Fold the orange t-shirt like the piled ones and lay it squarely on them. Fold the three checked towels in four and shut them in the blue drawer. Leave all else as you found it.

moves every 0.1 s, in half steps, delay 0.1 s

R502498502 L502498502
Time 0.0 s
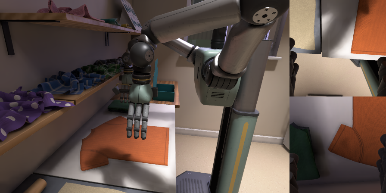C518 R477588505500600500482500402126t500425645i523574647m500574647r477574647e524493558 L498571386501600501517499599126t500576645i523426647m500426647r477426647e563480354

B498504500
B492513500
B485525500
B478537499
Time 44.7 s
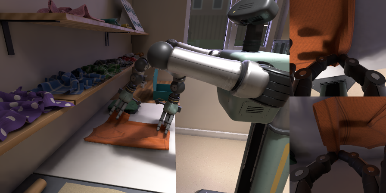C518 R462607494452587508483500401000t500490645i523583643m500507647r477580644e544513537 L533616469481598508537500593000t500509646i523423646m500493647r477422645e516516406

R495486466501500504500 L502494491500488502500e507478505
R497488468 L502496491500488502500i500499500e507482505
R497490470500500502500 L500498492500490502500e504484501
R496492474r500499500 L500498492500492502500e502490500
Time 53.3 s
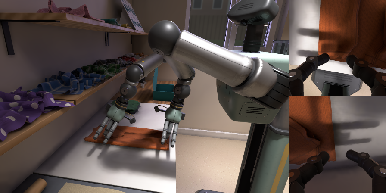C518 R458608435456590501483493402027t500477645i523603629m500521646r477602630e530520490 L528611434475597496508506600027t500523645i523399631m500479646r477399631e516501388

L499490496
hold
hold
R502498500
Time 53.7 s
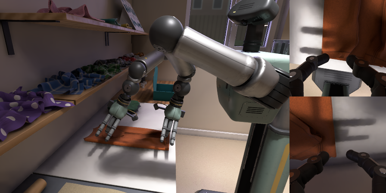C518 R459605435456590502483494402027t500477645i523603629m500521646r477602630e530517491 L527608433475597497508505600027t500523645i523399631m500479646r477399631e516498383

hold
R507494505 L501498496
R513488513502500502500 L497494486
R524482523503500503500 L493490477502502502500
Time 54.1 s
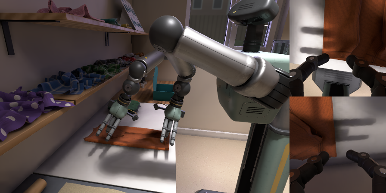C518 R460605435456590502483494402027t500477645i523603629m500521646r477602630e530516491 L527608432475597497508505600027t500523645i523399631m500479646r477399631e516498382

R532474532503502505500 L490488465
R539468538503502505500 L485486458502504502500
R544462542505500505500 L480484455502504502500
R547460545505500505500 L476486456502502502500
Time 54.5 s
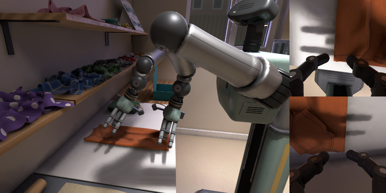C518 R467599443452588505483496402027t500477645i523603629m500521646r477602630e532512499 L524606424474597500511503599027t500523645i523399631m500479646r477399631e516497372

R545456545506500507500e522456542 L473488459502502502500
R545456545506500507500e527442531 L472490465503504503500
R544456544505500505500e529446530 L473494471503504503500
R542456544503500505500e530456534 L470496474503502503500
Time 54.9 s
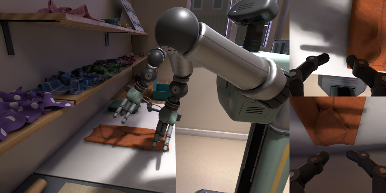C518 R476590452448585508483499401027t500477645i523603629m500521646r477602630e536501508 L518603416473596503513501599027t500523645i523399631m500479646r477399631e519497356

R542454544502500508500e535450531 L464498477501502506500
R542452542502502510500e541444528 L461498482502502508500
R544450542502502510500e539454530 L460498484502502508500
R542450540502500510500e544456531 L456498485499502506500
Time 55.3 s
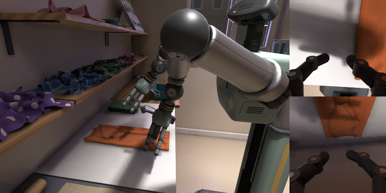C518 R485579462442581510483499401027t500477645i523603629m500521646r477602630e545490516 L510603411469595505515499599027t500523645i523399631m500479646r477399631e521499345

R540448540502500510500e553446525 L450500488499502506500
R537452539504500507500e550454524 L451500492501502506500
R534454533504500507500e543470527 L454498496501500506500
R528460527502500508500e534480525 L461498498499500506500
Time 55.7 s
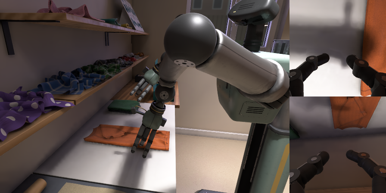C518 R493569470437577511483500401027t500477645i523603629m500521646r477602630e556479523 L498603408466594506517500599027t500523645i523399631m500479646r477399631e522502340

R521470522 L470498503
R514480515500502502500 L482498502
L494498501500500502500
R504498499500500502500
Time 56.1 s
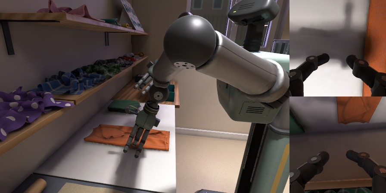C518 R497563474434575511483500402027t500477645i523603629m500521646r477602630e562475527 L493603408464593506517500599027t500523645i523399631m500479646r477399631e522503339

hold
hold
hold
hold
R502500502 L503498503
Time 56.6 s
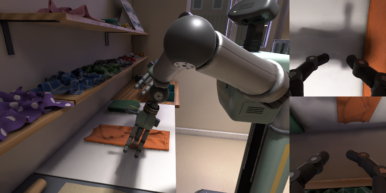C518 R497563474434574511483500401027t500477645i523603629m500521646r477602630e562475527 L493603408463593506517500599027t500523645i523399631m500479646r477399631e522503339

hold
R502498502
hold
hold
R502502502504496499500t500498500m500502500 L500498502t500502500m500498500
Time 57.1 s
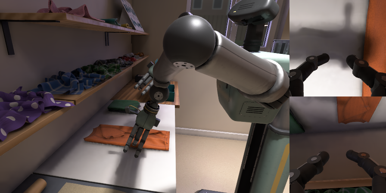C518 R497563474434574511483500401027t500477645i523603629m500521646r477602630e562475527 L493603409463593506517500599027t500523645i523399631m500479646r477399631e522503340

R501504504510490498500 L498498502500500502500
R501508506514484497500 L497498503
R501510506516480497500 L495500505500500502500
R502512508520478496500 L493498506501500504500
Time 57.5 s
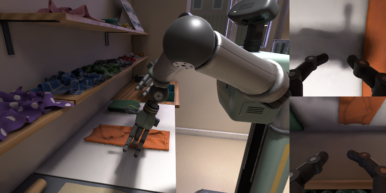C518 R497564475434574511490506401030t500475645i523603629m500523646r477602630e562476528 L492603409462592506517500599030t500525645i523399631m500477646r477399631e522503340

R500514510523474495500 L493498506
R500514508523472493500 L493498506501500504500
R500514508523474493500 L492498508
R500514508523474495500e497504503 L492498508501500504500
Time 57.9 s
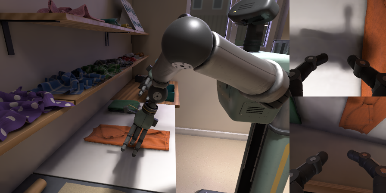C518 R496567476435575511509522403031t500475645i523603629m500523646r477602630e561478529 L490603410460592507517500599030t500525645i523399631m500477646r477399631e521503341

R500514508521472495500e499504504 L491500506
R500514508521472495500 L491500504501500504500
R498514509523474495500 L491498506
R498514511523474495500 L491498506501500504500
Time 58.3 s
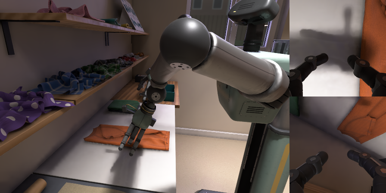C518 R496571478436576510530537412031t500475645i523603629m500523646r477602630e561478530 L487603412458591507517500599030t500525645i523399631m500477646r477399631e520504342

R498514511523472495500 L489498506501500504500
R498514511521472495500 L489500506501500504500
R498514509521474495500 L489498506501500504500e498498509
R498514511521474495500 L489500506501500504500
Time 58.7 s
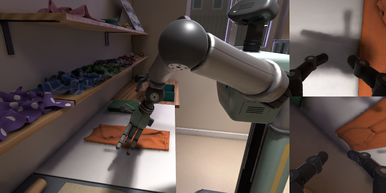C518 R495574480437577511549550428031t500475645i523603629m500523646r477602630e560480532 L485603413456589508517500599030t500525645i523399631m500477646r477399631e520504343

R496512511521474495500 L489500506501500504500
R496512511521472495500 L489500506501500504500
R496514511521472495500e499506504 L487500507501500506500
R494514511522472497500 L487502507
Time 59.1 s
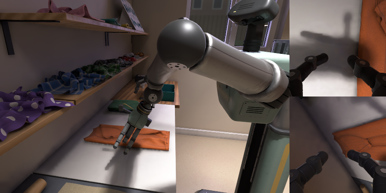C518 R494578483437577510563558449031t500475645i523603629m500523646r477602630e559482533 L482604414453588508517500599030t500525645i523399631m500477646r477399631e519504345

R493512508522472497500 L487502505501500504500
R495514507523474495500 L487502507501500504500
R495516505523474495500 L487502507501500504500
R495516503521472495500 L485500507501500504500
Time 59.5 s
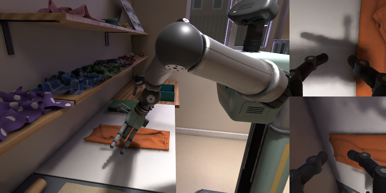C518 R492581485438577511573563474031t500475645i523603629m500523646r477602630e559483533 L478604416451587509517500599030t500525645i523399631m500477646r477399631e518506346

R492516502521472495500 L485500507499500506500
R492516502522472497500 L486500509
R494516501522472497500 L488500511501500504500
R494516501522472497500 L488500511501500504500
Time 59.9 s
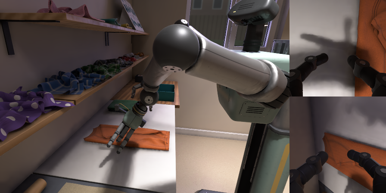C518 R490585485438578511578562501031t500475645i523603629m500523646r477602630e557485533 L474605417448585508517500599030t500525645i523399631m500477646r477399631e517506348

R492516502522472497500e485526507 L486500509501500504500
R490518502521474495500e483528508 L484500510501500506500
R490518502521474495500 L484500512
R490518502522472497500 L485500514501500504500
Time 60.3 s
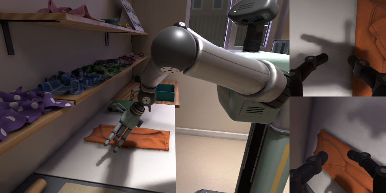C518 R488589486438578511577558527031t500475645i523603629m500523646r477602630e554489534 L471605420445583509517500599030t500525645i523399631m500477646r477399631e516507350

R490518502522472497500e487524505 L484500512501500504500
R488520503522472497500e484538510 L482500512501500504500
R486520501522472497500e485530505 L481502514501500506500
R482522502522472497500e487518495 L481504516501500506500
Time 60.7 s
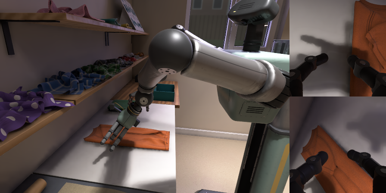C518 R485594486438578511570549552031t500475645i523603629m500523646r477602630e551494534 L467606422443582509517500599030t500525645i523399631m500477646r477399631e515509352

R479522498524472497500e483528496 L481504516501500506500
R472522494524474499500e477540499 L479504517501500506500
R467526491522474499500 L478508519501500506500
R463528490522472499500 L476510522501500506500
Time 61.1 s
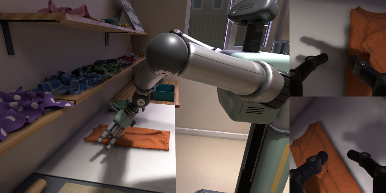C518 R480599486437577511558536573031t500475645i523603629m500523646r477602630e548499533 L461607426440579510517500599030t500525645i523399631m500477646r477399631e514511356

R461526488522472499500e476532483 L474510520501500506500
R456524487522474499500e477538487 L472510522501500506500
R454524486522474497500e475536479 L469512525501500506500
R450524486518476498500e478524472 L465512528
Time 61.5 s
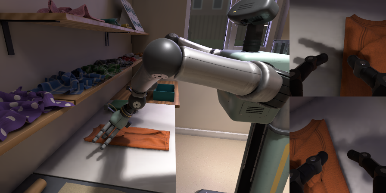C518 R470605484436576511541521589031t500475645i523603629m500523646r477602630e542506530 L455610431437577511517500599030t500525645i523399631m500477646r477399631e512514361

R446522487516480499500e479532478 L463512527
R438522489514484499500e477546480 L458512532
R434522488512486499500e475544471 L452512533
R434518488510488500500e477532462 L454512533
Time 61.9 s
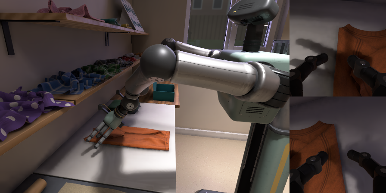C518 R458611481436576511527509596031t500475645i523603629m500523646r477602630e538513524 L446613437436576511517500599030t500525645i523399631m500477646r477399631e510518368

R440514489510488498500e478524456 L457510530500500502500
R453510490508490498500 L466508524
R466508493504494501500 L477504515
R483504498 L488502509
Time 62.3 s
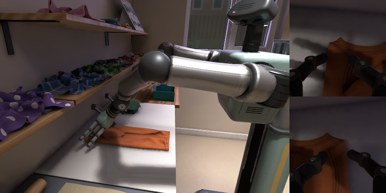C518 R444615478436576511518501598031t500475645i523603629m500523646r477602630e533518516 L436615444436576511517500599030t500525645i523399631m500477646r477399631e509522377

hold
R502496502500500500500
hold
hold
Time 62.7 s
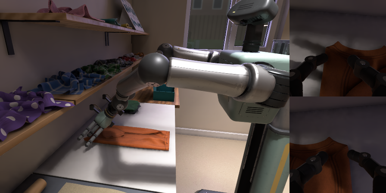C518 R442616478435575511517500599031t500475645i523603629m500523646r477602630e533519514 L434616445435575511517500599030t500525645i523399631m500477646r477399631e509523378

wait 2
L502498498
hold
L502498498
hold
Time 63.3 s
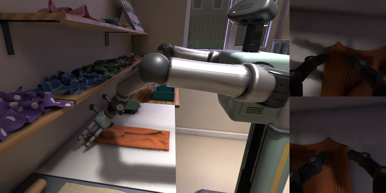C518 R442616478435576511517500598031t500475645i523603629m500523646r477602630e533519515 L434616445435575511517500599030t500525645i523399631m500477646r477399631e509523378

hold
hold
R500504498500496500500 L498502502500504498500
R495510497500494498500e497522503 L495506503499506496500
R489516498499492494500e497530505 L489512505499508494500
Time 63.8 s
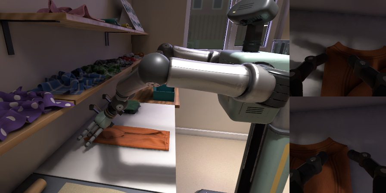C518 R441616478435576510516500599031t500475645i523603629m500523646r477602630e533519515 L434616445436576512518500598030t500525645i523399631m500477646r477399631e509523378

R487518499498488492500e497528503 L487516507497510495500
R489518498500486492500e496526499 L487516505496514493500
R492518500500486492500e497518495 L489514505498514492500
R496514499499490494500 L494510501499510494500
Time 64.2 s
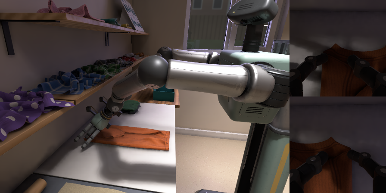C518 R439620478439579505508500600031t500475645i523603629m500523646r477602630e532524516 L431620446441579515526501597030t500525645i523399631m500477646r477399631e509525379

R500510498 L498510500
R500508498500498500500 L500508500500502500500e498522500
R500508500 L502508500e497526497
R500504500 L500506498
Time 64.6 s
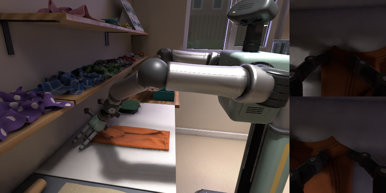C518 R438623477441581502503500600031t500475645i523603629m500523646r477602630e532526515 L430622447444581518531500595030t500525645i523399631m500477646r477399631e508528380

R502502500 L500502500
hold
hold
hold
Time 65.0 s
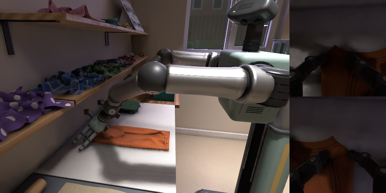C518 R437624477441581502503500600031t500475645i523603629m500523646r477602630e532527515 L429623447444581518531500595030t500525645i523399631m500477646r477399631e508530379

R502500502 L502500500
R502502502 L502502500
R502504500
R502504500
Lm500500501
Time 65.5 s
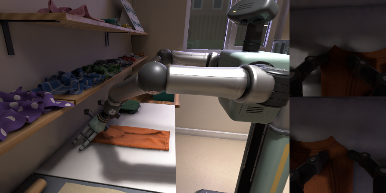C518 R437625477441581502503500600031t500475645i523603629m500523646r477602630e532527515 L429624447444581518531500595030t500525645i523399631m500477646r477399631e508530379

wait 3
L502504500
Rt500502500m500499500 Lt500499500i500498498m500502500r500498498
R502502500t500505500m500496500 Lt500496500m500506500
R502502498 L502502502
R501502496t500505500m500496500 L505502503t500496500m500505500
